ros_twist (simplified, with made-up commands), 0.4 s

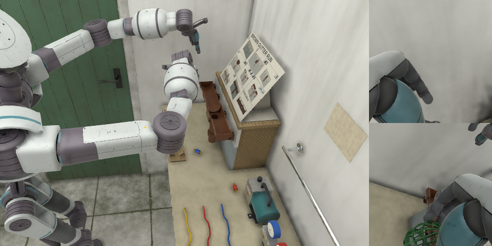R 833 134 347, 14 -13 -98, 71 70 1, 39, tips 21 28 153, 34 87 154, 9 87 154. L 951 306 477, 30 -11 -95, -34 -94 0, 19, tips 22 -31 153, 22 -85 155, 8 -54 93. Base. Camera 239 -914 1161, 35 66 -66, 89 -45 2

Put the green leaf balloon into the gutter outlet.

right_twist: {linear: {x: 0.014, y: -0.106, z: 0.183}, angular: {x: 0.02, y: 0.01, z: -0.02}}
right_gripper: {position: 0.024}
right_thumb: {thumb_x: 0.000, thumb_y: 0.000, thumb_z: 0.000}
right_index: {index_x: 0.000, index_y: 0.000, index_z: 0.000}
right_middle: {middle_x: 0.000, middle_y: 0.000, middle_z: 0.000}
left_twist: {linear: {x: 0.000, y: 0.000, z: 0.000}, angular: {x: 0.00, y: 0.00, z: 0.00}}
left_gripper: {position: 0.019}
left_thumb: {thumb_x: 0.000, thumb_y: 0.000, thumb_z: 0.000}
left_index: {index_x: 0.000, index_y: 0.000, index_z: 0.000}
left_middle: {middle_x: 0.000, middle_y: 0.000, middle_z: 0.000}
cmd_vel: {linear: {x: 0.000, y: 0.000}, angular: {z: 0.000}}
